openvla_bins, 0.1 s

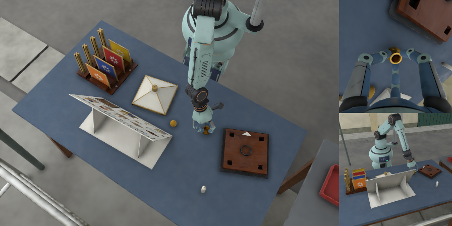R 174 72 1473, 25 64 73, -27 77 -58, 25, tips 0 -19 147, 18 10 148, -18 10 148. Base. Camera 1404, 0 -45 -89

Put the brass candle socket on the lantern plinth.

143 132 118 128 129 131 18 128 128 128 128 128 128 128 128 128 128 128 128
